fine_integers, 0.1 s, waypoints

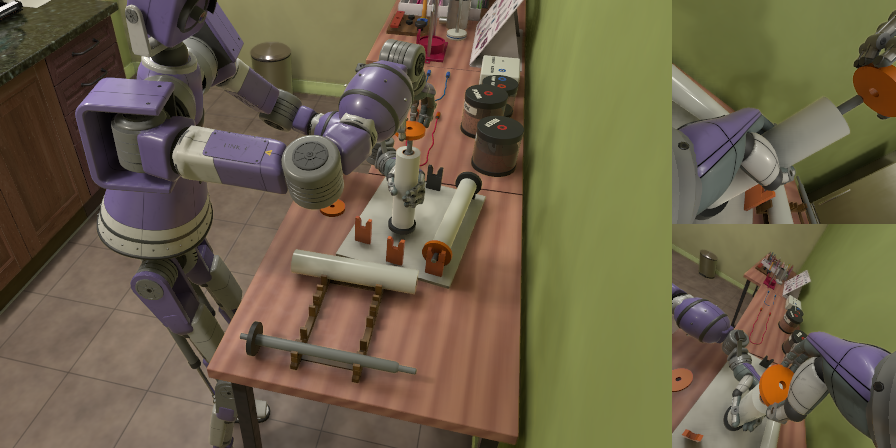R 493 67 310, 0 0 -100, 42 91 0, 58, tips 15 10 124, 21 82 125, 4 83 125, -13 76 122. L 486 37 153, -26 -97 4, -97 26 4, 15, tips 15 -31 122, 22 -64 124, 5 -57 122, -13 -62 119. Base. Camera 409 -1053 954, -5 77 -64, 100 6 -1
49343,6675,31008,6785,30630,49,5790,1532,974,12437,2149,8224,12520,351,8304,12496,-1265,7579,12171,48640,3680,15314,10114,-12675,10032,1460,1549,-3071,12240,2188,-6358,12351,468,-5705,12220,-1255,-6236,11884,0,0,0

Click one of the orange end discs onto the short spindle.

49647,6698,29677,6836,30642,71,4396,1632,4374,11737,2038,5949,12124,447,7066,12285,-1263,7519,12166,48622,3683,15369,10109,-12692,9956,19,1847,-5106,11593,2074,-4767,11858,470,-5631,12213,-1209,-5999,11887,-42,7,1
